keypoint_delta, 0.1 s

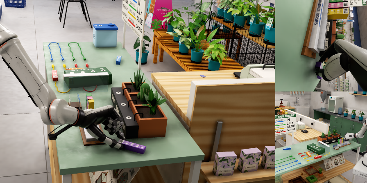R -10 752 1185, 78 61 -15, 27 -11 96, 8, tips 21 45 176, 22 86 178, 9 62 94, -14 58 83, -31 58 75. Base. Camera 773, 3 41 91, 100 -7 0

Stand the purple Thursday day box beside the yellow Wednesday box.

R496487503507491503502495488t502525492i503477491m500501496r500501497l500501497 B500500500
